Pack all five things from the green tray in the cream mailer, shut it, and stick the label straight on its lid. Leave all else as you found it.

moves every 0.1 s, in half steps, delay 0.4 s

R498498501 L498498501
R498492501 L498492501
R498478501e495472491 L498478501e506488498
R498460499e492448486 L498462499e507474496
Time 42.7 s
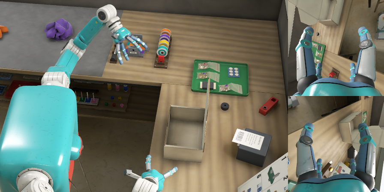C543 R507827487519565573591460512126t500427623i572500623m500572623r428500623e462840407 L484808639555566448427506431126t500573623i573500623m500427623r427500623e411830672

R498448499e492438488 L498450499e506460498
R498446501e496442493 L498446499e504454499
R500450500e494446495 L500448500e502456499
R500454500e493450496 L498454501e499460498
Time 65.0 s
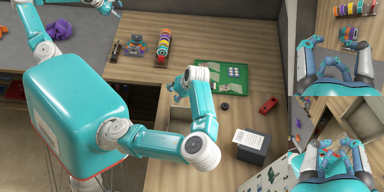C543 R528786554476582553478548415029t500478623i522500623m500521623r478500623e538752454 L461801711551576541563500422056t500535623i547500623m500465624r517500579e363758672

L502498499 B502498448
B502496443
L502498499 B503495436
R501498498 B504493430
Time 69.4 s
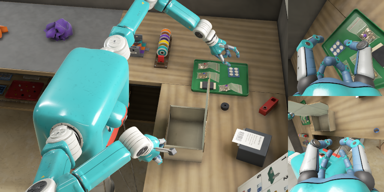C543 R505786482528582551420549466030t500478623i522500623m500521623r478500623e432752413 L599839664565576489483500401056t500535623i547500623m500465624r517500579e503765685

hold
hold
hold
hold
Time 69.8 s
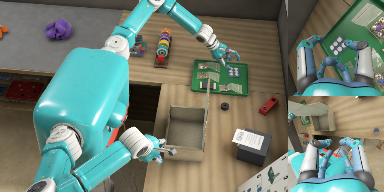C543 R505786482528582551420549466030t500478623i522500623m500521623r478500623e432752413 L601845667565575490485501401056t500535623i547500623m500465624r517500579e506766684

L499498498
hold
hold
L500498500500498500500
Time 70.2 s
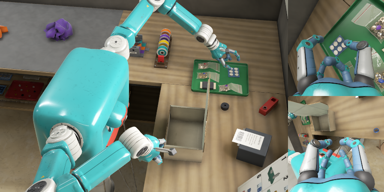C543 R505786482528582551420549466030t500478623i522500623m500521623r478500623e432752413 L601845667565575490485501401056t500535623i547500623m500465624r517500579e506766684

L509510502498492501500
L520524503498486501500
L528546502500486500500
L530558502502490499500e550524471
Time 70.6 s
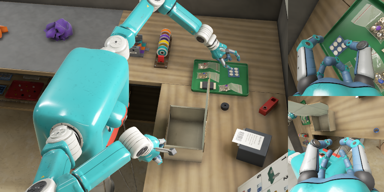C543 R505786482528582551420549466030t500478623i522500623m500521623r478500623e432752413 L601845666565575491485500401056t500535623i547500623m500465624r517500579e506766684

L521550502500494500500
L513532501
L504514499
R499498502
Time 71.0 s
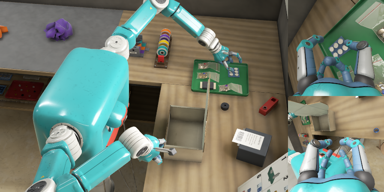C543 R505786482528582551420549466030t500478623i522500623m500521623r478500623e432752413 L606853667565576496494500400056t500535623i547500623m500465624r517500579e515770680

L500510500
Lm500499501
L498510499t500491500
Lt500487504m500499501
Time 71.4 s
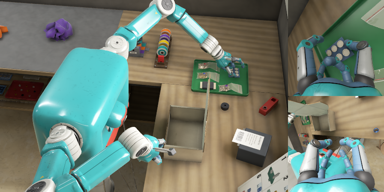C543 R505786482528581551420549466030t500478623i522500623m500521623r478500623e432752413 L608858667566575497496500400056t500535623i547500623m500465623r517500579e517773678

Lt500480499m500503501
Lt500481499m500509503
Lt500476494
Lt500475492m500513501
